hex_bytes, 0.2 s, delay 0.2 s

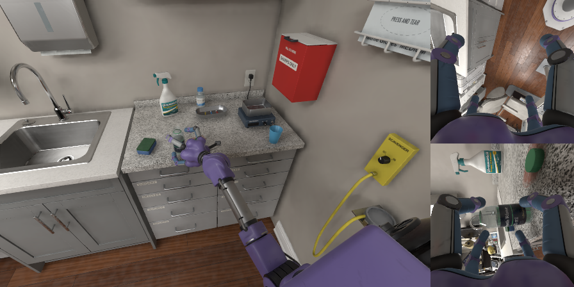R -160 563 690, -62 19 76, -46 69 -55, 104, tips 0 -61 179, 63 0 179, 0 62 179, -62 0 179. L -474 213 43, -18 93 32, 94 26 -21, 195, tips 0 110 179, 110 0 179, 0 -110 179, -110 0 179. Head -27 40. Camera 1540, 0 64 77, 100 0 0

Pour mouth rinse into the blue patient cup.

80E80E8408008008008AA8008298007DC8008018007DC801824800801800800800800800800000800800800800800800800800800800800800800800
